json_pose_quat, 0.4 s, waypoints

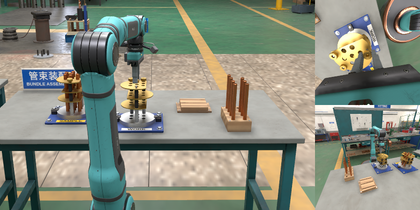R 447 -209 222, 0 0 -100, -87 49 0, 25. Base. Camera -1176 277 680, 89 -32 -32, -34 -94 0
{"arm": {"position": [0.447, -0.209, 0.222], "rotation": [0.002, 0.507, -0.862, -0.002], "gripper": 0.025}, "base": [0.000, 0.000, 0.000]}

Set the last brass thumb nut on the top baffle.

{"arm": {"position": [0.448, -0.210, 0.212], "rotation": [-0.003, 0.506, -0.862, -0.001], "gripper": 0.000}}
